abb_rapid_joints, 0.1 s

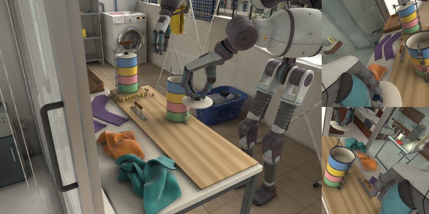R joints 100 62 -100 111 72 -47 26, 669 -238 282, 0 1 -100, 87 50 0, 41, tips 21 28 153, 34 88 155, 9 89 154. L joints 82 47 -75 80 91 -55 -22, 806 246 250, 0 0 -100, -66 75 0, 12, tips 22 -41 153, 34 -74 155, 8 -73 154. Torso joints 561. Base. Camera 1352 904 621, -46 -77 -45, -86 51 1
T_ROB_R: MoveAbsJ [99.6,62.3,-100.0,110.8,71.9,-46.6,26.0], vmax, fine, tool0;
T_ROB_R: g_MoveTo 40.6;
T_ROB_R: Set_thumb [21.4,27.6,153.2];
T_ROB_R: Set_index [33.9,88.3,154.7];
T_ROB_R: Set_middle [9.3,88.9,154.3];
T_ROB_L: MoveAbsJ [81.8,47.5,-75.5,79.5,91.4,-54.8,-21.9], vmax, fine, tool0;
T_ROB_L: g_MoveTo 12.3;
T_ROB_L: Set_thumb [21.7,-40.8,152.9];
T_ROB_L: Set_index [33.7,-74.0,154.6];
T_ROB_L: Set_middle [8.4,-73.2,154.0];
Set_torso [561.0];
Set_base [0.0,0.0,0.0];

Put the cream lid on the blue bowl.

T_ROB_R: MoveAbsJ [99.6,62.4,-100.0,110.8,71.8,-46.6,26.0], vmax, fine, tool0;
T_ROB_R: g_MoveTo 40.1;
T_ROB_R: Set_thumb [21.4,28.2,153.2];
T_ROB_R: Set_index [33.8,88.9,154.7];
T_ROB_R: Set_middle [9.3,88.8,154.3];
T_ROB_L: MoveAbsJ [83.8,47.3,-77.2,86.6,84.6,-54.5,-7.2], vmax, fine, tool0;
T_ROB_L: g_MoveTo 0.0;
T_ROB_L: Set_thumb [23.6,-55.1,148.0];
T_ROB_L: Set_index [31.9,-66.0,151.7];
T_ROB_L: Set_middle [8.2,-67.3,151.2];
